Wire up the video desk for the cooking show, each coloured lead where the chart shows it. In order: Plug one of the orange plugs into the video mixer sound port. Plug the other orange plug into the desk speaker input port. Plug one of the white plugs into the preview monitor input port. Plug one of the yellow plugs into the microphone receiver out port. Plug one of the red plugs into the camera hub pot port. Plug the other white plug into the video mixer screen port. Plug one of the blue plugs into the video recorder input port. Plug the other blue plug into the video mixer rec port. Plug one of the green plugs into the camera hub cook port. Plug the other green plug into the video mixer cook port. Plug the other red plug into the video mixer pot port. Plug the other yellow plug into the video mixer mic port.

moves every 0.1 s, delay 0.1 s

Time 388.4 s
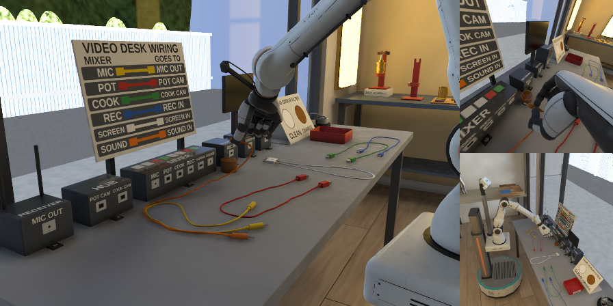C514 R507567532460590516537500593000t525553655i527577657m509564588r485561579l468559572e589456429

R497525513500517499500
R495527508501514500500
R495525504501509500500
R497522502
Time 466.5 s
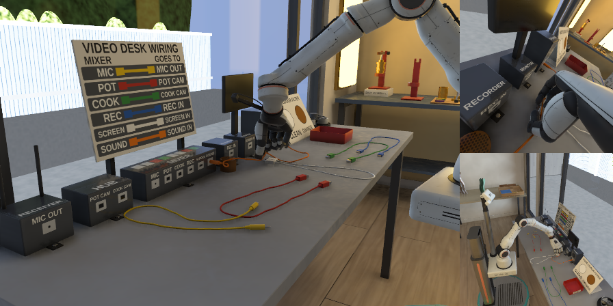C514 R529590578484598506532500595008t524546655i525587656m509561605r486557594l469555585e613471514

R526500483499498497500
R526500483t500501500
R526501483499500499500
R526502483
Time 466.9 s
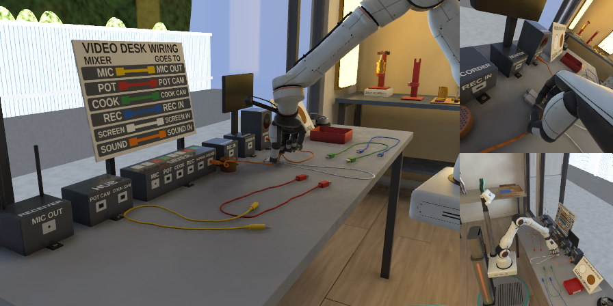C514 R540590570486599505530500595007t524546655i525587656m509561605r486557594l469555585e620465510

R525501482
R523501484
R521501486
R516501490
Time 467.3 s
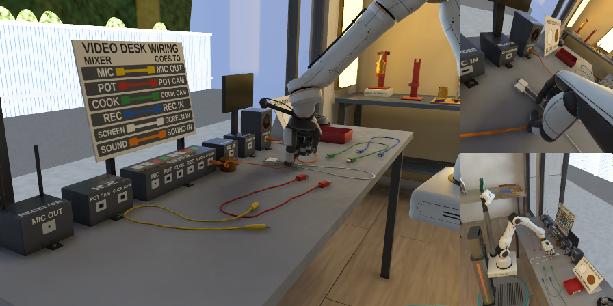C514 R550591563486599504530500595007t524546655i525587656m509561605r486557594l469555585e626461507

R511500493
R506500496
hold
hold
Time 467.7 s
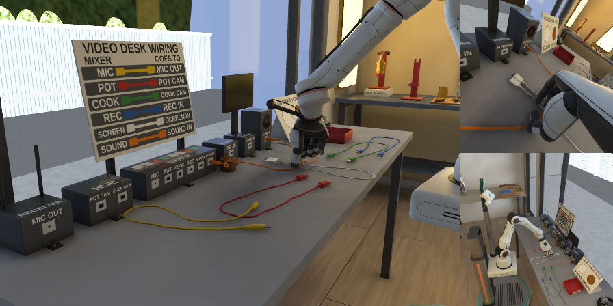C514 R554592560486599504530500595007t524546655i525587656m509561605r486557594l469555585e630459505

hold
R495492507501501502500
R489486515502503505500t501505498i501495498m500500499r500500498l501501499
R488487525502507507500t500502500i500498500m500501501r499500500l501500500
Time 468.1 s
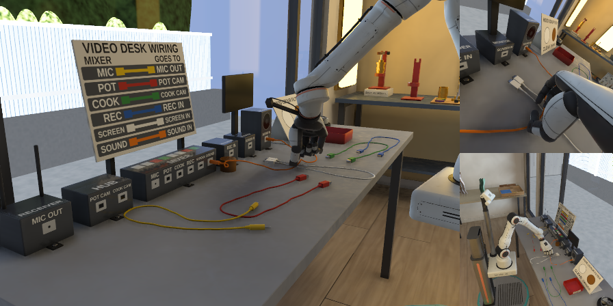C514 R552590562485599505531500595007t524546655i525587656m509561605r486557594l470555585e630459505

R491491532503511509500t500503499i500497499m500501500r500500499l500500499
R493495533504512509500t500509496i501491496m500500497r500501497l500500497
R495498529505511508500t499500500i500499500m500500501r500500501l501500500
R496503522504508506500t501505498i501495498m500500499r500500499l501500499
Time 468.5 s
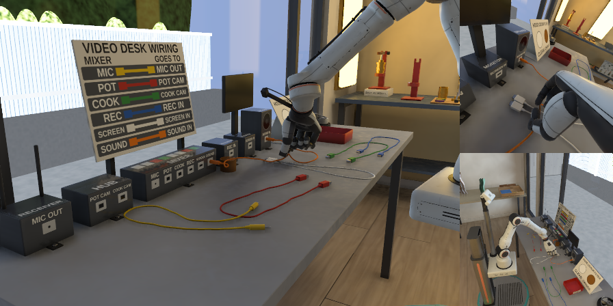C514 R547586576474596512545501589000t525554652i526580654m509562603r486558591l470556583e628461509

R497506515503506504500t500495503i499504503m500500503r500500502l500500502
R499505507
Rt499494503r500500502
hold
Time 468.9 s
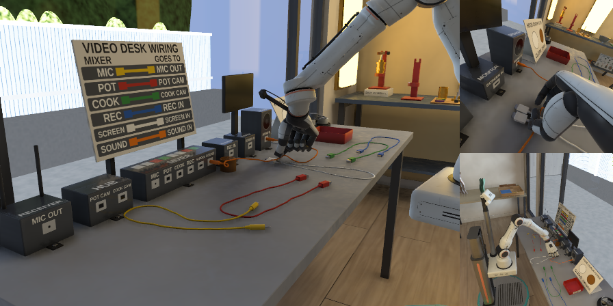C514 R546588581471594517552500586000t525551654i526583656m509561605r486557593l469555584e624463512

hold
hold
hold
R499500497t500501499
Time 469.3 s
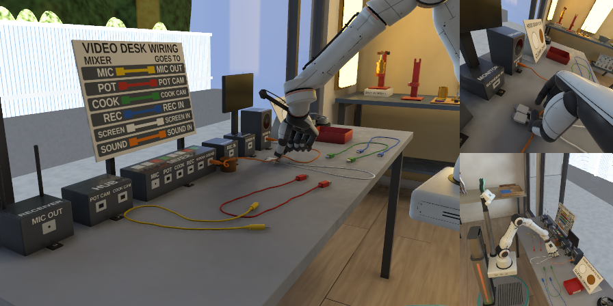C514 R546588581471594517552500586004t524547655i525583656m509561606r486557594l469556585e624463512

R496501493t500502499
R493502489
R492504487
R492507488
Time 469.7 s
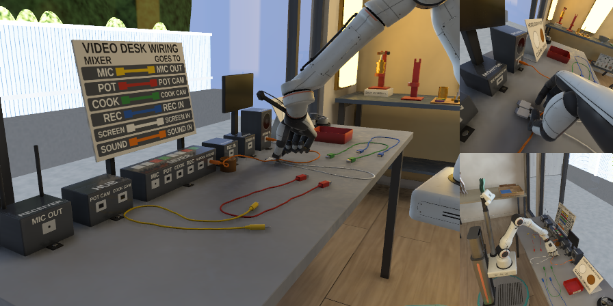C514 R543589578471594518552500586002t524549655i525583656m509561606r486557594l469556585e622464511

R494509491
R497508495
R499506498500500501500
hold
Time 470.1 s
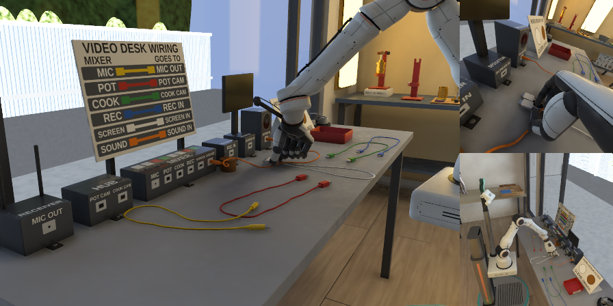C514 R541593575471594518552500586002t524549654i525583656m509561606r486557594l469556585e619466510

R501500500
hold
hold
Rt500503500i500497500
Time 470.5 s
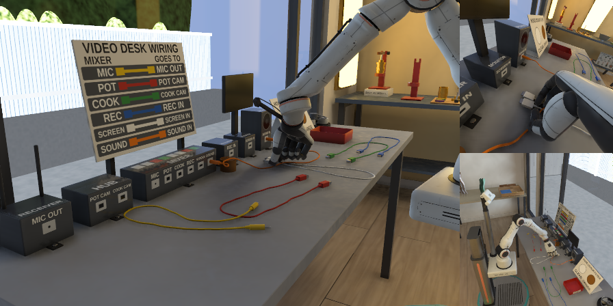C514 R540594575471594518552500586002t525549654i525583656m509561606r486557594l469556585e618466510

Rt500504500i501495500
Rt500504500
Rt500504500i501495500
Rt500499500i500499500
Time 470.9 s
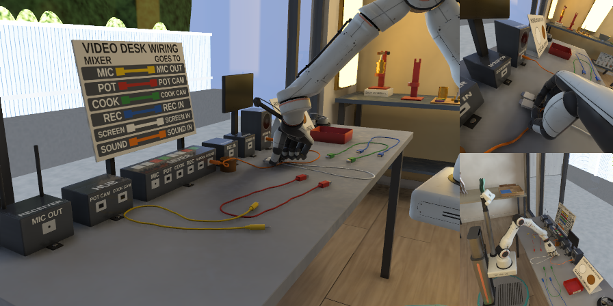C514 R541594575471594518552500586000t525553655i526580657m509561606r486557594l469556585e618466510

R501500500t500503498i500496498m500500498r500500498l501500499
Rt501506496i501493496m500499495r500500496l501501496
Rt500508496i501492496r500500496
Rm500500495r500500496l501501496
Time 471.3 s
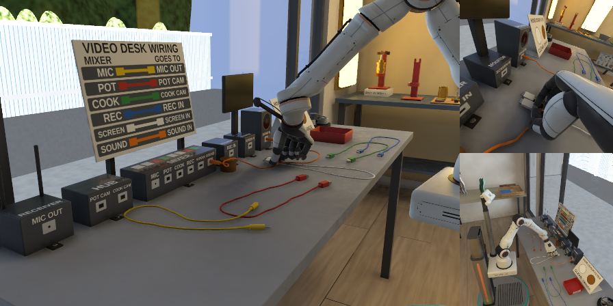C514 R540594575470594518552500586000t525552655i526579657m509561602r486557591l470556582e618466510

Rm500500495r500500496l501501497
Rt501506498m500500495r500500496l501501497
Rm500500496r500501496l500501497
Rm500500496r500501496l500501497
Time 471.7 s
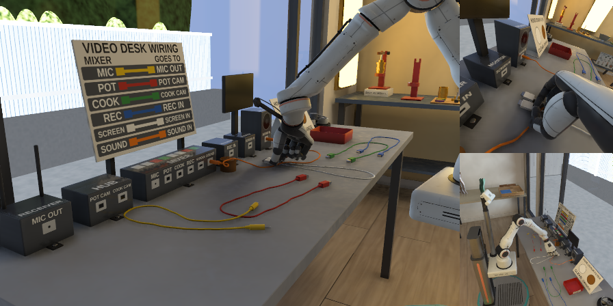C514 R541594575471594518552500586000t525555653i526576656m509561596r486557586l470557578e618466510

R501499499i501494497m500500496r500501496l500501497
R501499495500499500500
R500499490500497500500m500501497r499501497l500501497
R500499484500495500500
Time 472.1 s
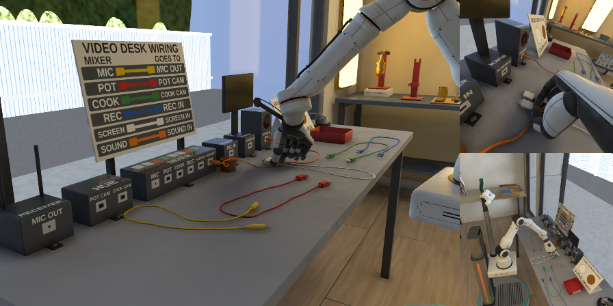C514 R540594573470594517551500586000t525556654i526576656m510561592r486558582l470559574e618466510

R501499480500494500500m500502498r499502498
R501499480500494500500
R502499482500494500500
R502499487500495500500
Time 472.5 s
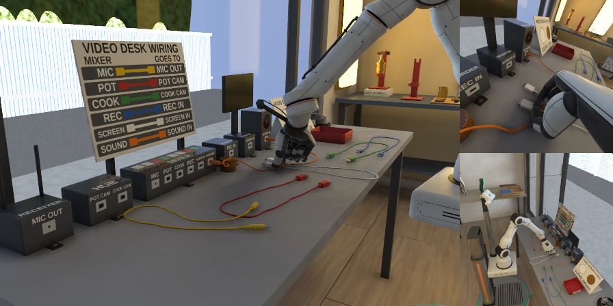C514 R540594565469594515543500590000t525556654i526576656m510563589r486560580l469559572e620464507

R502500491
R501499496499499500500
R501499499
hold
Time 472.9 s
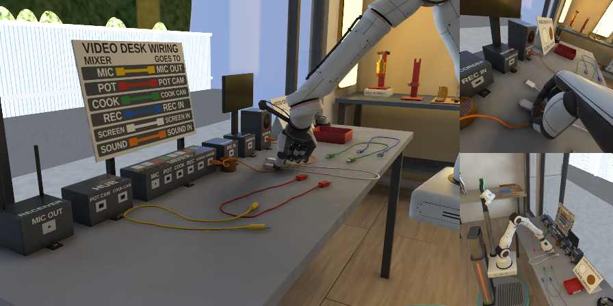C514 R540594562469594514540500592000t525556654i526576656m510563589r486560580l469559572e622463505

hold
Ri501494497m500501500r500501499
Rt500502498i500498498m500500503r500499502l501499502
Rt500495500i499506500m499499506r500498509l501497508
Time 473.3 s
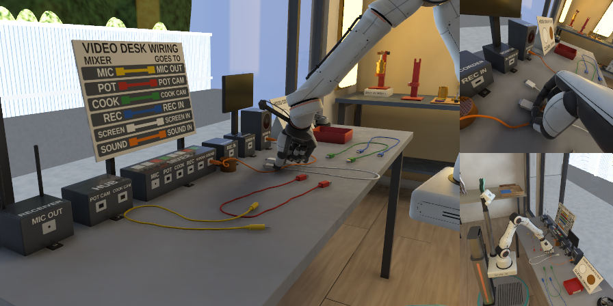C514 R540594562469594514540500592000t525556654i526576656m510564589r486560580l469559572e622463505

Rt500491501i499510500m499498513r500498512l501498508
Rm500499508r500499510l500498505
Ri499505501m500500504r500499506l500500502
Rm500500503l500500502
